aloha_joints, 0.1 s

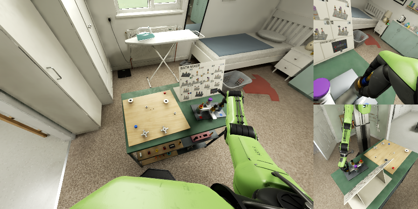R joints 43 24 40 -52 41, 666 -462 86, 10 8 -99, 64 -77 0, 15, tips 13 24 125, 16 63 126, 7 45 69, -10 41 62. Torso joints 786. Base. Camera 124 6 734, 60 5 -80, 9 -100 0
[0.758, 0.422, 0.696, -0.903, 0.712, 0.15, 0.013, 0.024, 0.125, 0.016, 0.063, 0.126, 0.007, 0.045, 0.069, -0.010, 0.041, 0.062, 0.786, 0.000, 0.000, 0.000]

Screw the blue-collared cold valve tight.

[0.760, 0.421, 0.693, -0.906, 0.712, 0.17, 0.015, 0.022, 0.124, 0.015, 0.067, 0.126, 0.007, 0.045, 0.068, -0.010, 0.041, 0.062, 0.786, 0.000, 0.000, 0.000]
